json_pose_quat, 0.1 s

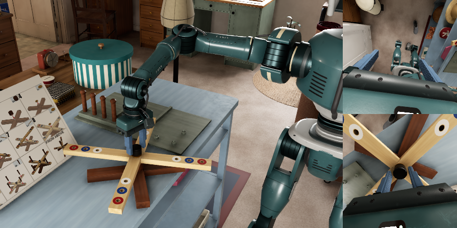R 469 -488 956, 0 0 -100, 99 -14 0, 45. L 315 157 1265, 0 0 -100, 0 -100 0, 110. Base. Camera 1158 112 1604, -72 -49 -50, -57 82 2
{"right": {"position": [0.469, -0.488, 0.956], "rotation": [0.001, -0.754, -0.656, 0.001], "gripper": 0.045}, "left": {"position": [0.315, 0.157, 1.265], "rotation": [0.000, -1.000, 0.000, 0.000], "gripper": 0.110}, "base": [0.000, 0.000, 0.000]}

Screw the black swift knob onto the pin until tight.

{"right": {"rotation": [0.001, -0.573, -0.819, 0.001]}, "left": {"position": [0.316, 0.157, 1.264]}}
